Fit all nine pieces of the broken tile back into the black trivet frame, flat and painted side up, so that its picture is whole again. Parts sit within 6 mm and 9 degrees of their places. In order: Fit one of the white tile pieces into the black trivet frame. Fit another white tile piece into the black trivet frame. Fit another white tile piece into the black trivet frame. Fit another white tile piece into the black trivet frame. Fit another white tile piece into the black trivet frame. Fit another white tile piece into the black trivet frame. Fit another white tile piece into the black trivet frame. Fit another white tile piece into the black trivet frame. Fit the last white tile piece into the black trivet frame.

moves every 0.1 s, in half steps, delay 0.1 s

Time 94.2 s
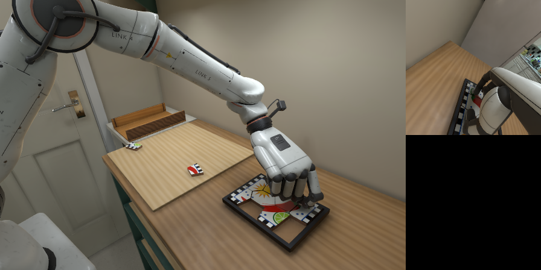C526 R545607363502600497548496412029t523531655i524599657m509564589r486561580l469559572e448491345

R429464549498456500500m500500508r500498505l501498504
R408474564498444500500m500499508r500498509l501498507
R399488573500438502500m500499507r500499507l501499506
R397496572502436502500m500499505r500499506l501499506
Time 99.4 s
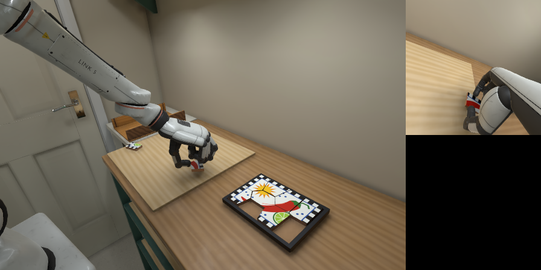C526 R485603405504600502599496510018t524538655i524592657m509563590r486560580l469559572e408470332

R530492456498568502500
R531494454498570502500
R532496456498570500500
R533496454498570500500
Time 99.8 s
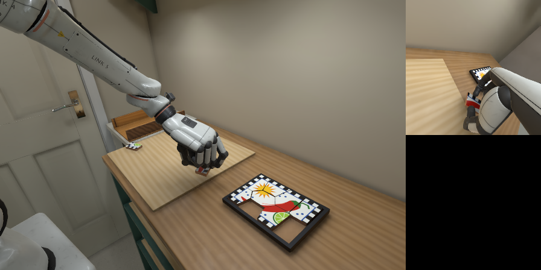C526 R492601395502600500592498461018t524538655i524592657m509563590r486560580l469559572e411472336

R533498454498570502500
R532498456498570502500
R534500456498570500500
R535500454498570500500
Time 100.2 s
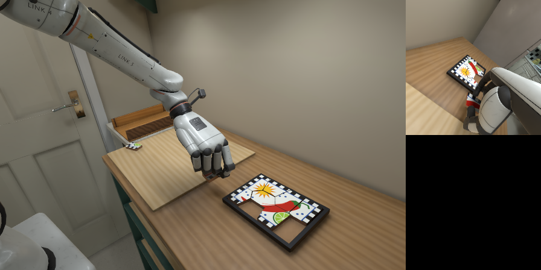C526 R499600386502600499560498420018t524538655i524592657m509563590r486560580l469559572e419476344

R535500452498570502500
R535500454498570502500
R532500456498568502500
R533500454498570500500
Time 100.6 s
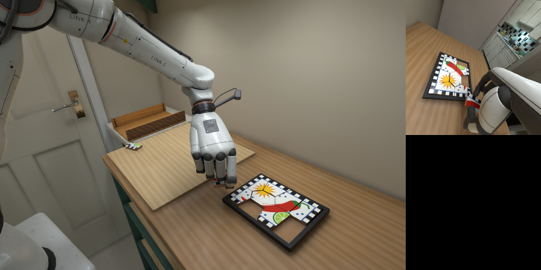C526 R507600376500600498506498400018t524538655i524592657m509563590r486560580l469559572e434485349

R533502454498570500500
R533502454500568500500
R532504456500566502500
R532504456500566502500
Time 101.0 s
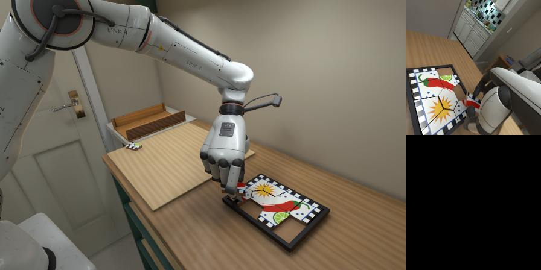C526 R513601368499600498462497408018t524538655i524592657m509563590r486560580l469559572e444491349

R530506458500562500500
R525508463500554500500
R518516472500542500500
R513522482500528500500
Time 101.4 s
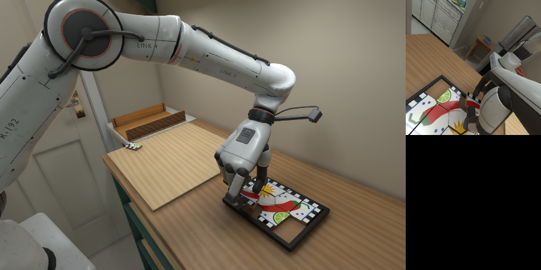C526 R519603360497600498425496434018t525538655i524592657m509563590r486560580l469559572e456499345

R505514491
R503504496500504498500
hold
hold
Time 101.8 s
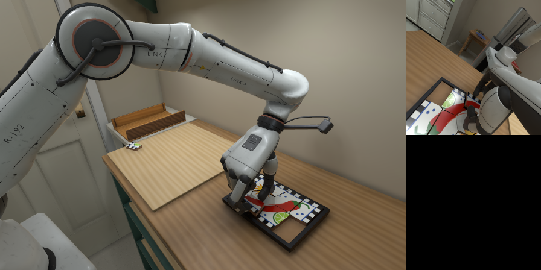C526 R521606358497600498419496441018t525538655i524592657m509563590r486560580l469559572e460502343

hold
hold
R496498499
R494498499
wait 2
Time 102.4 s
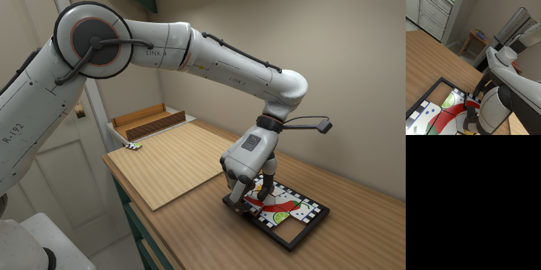C526 R520606358497600498419496441018t525538655i524592657m509563590r486560580l469559572e460502343

hold
R498498502498498500500
R498502502494494499500
R498506502494494499500
R498508500496496499500
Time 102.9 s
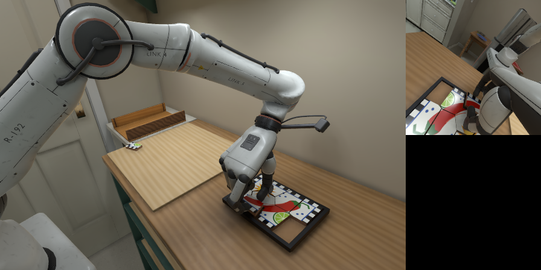C526 R520606359497600495421495439018t525538655i524592657m509563590r486560580l469559572e460502344

R498508500
R498508500
R498506500
hold
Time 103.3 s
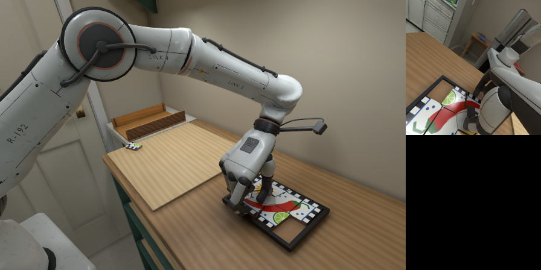C526 R520608359497600494422494438018t525538655i524592657m509563590r486560580l469559572e460503345

hold
R498498498
hold
Rt499505499m500501499r499501499
hold
Rt500502500i501497499
Rt501500500i500501500m500499501r501499500
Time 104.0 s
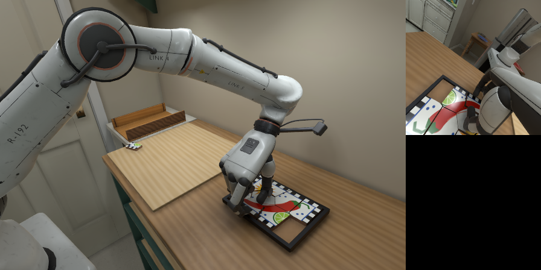C526 R520609359497600494422494438019t524538655i525592657m509564589r485561579l469559572e460503345

R498496500t501499500
R498494500t500498500i499502500
R498488500t499497499i499503500
R496478501t499496500i499506500m500499505r499500504l500499502
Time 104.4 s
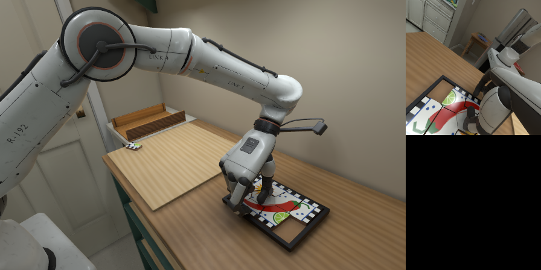C526 R520608359497600494422494438020t525537655i524593657m509563590r486560580l469559572e460503345

R477472521t500499500i500504500m500499508r499499505l501497508
R447468549500496498500m500500509r500498510l501498505
R425476572500494498500m500500509l501497505
R414484583502492500500m500500507r500499506l501498504
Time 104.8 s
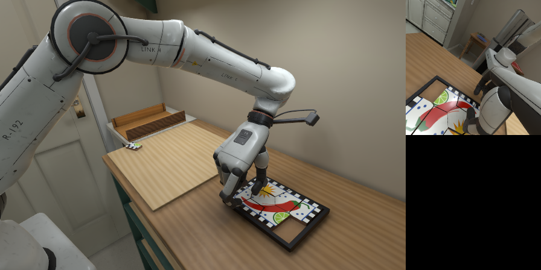C526 R513602366499600495423496436024t524535655i524598657m509562599r486558588l469557578e453497348

R411494587502492502500
R411496587502494502500r500500503l501500503
R411496589502494500500t499500499m500500501r500500502
R409496588502494502500l500501502
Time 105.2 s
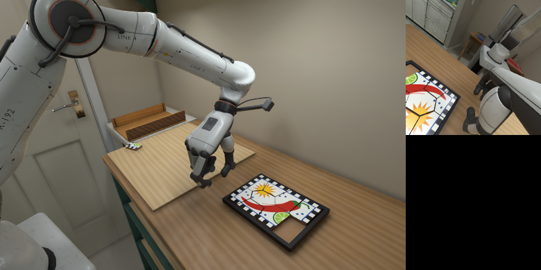C526 R494601385499600495426496433024t524535655i524598657m509562605r486557593l470555583e443493355

R411496587502492502500
R409498588504492503500
R411498587504494503500
R413498585504494503500
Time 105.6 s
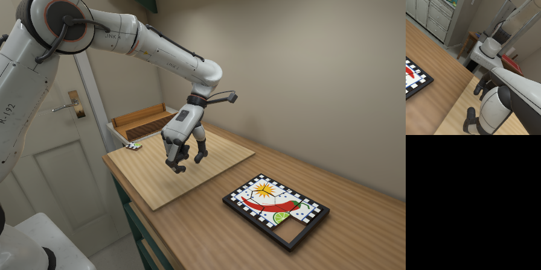C526 R477601402499600495430496429024t523535654i524598657m509562605r486557594l470556584e437493361

R411498589504492503500
R411500587502492500500
R413500587504494501500
R413500587504494503500
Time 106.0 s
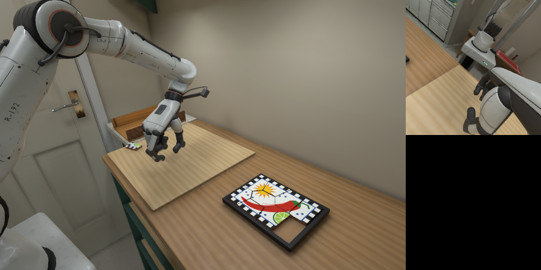C526 R456601423500600495434496425024t523535654i524598657m509562605r486557594l470556584e427497372

R413500585504494503500
R413504585504492503500
R413504587504492501500
R413504587504494501500
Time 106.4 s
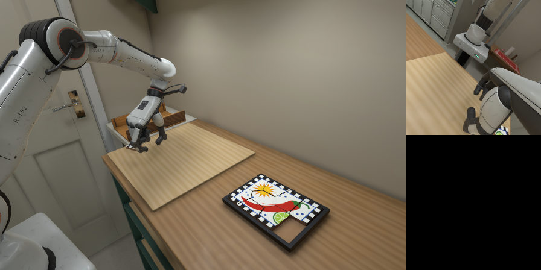C526 R437601442499600496439496421024t523535654i524598657m509562605r486557594l470556584e419506383

R418506583504494503500
R429510573504494503500
R443518559504494503500
R462528539504496501500
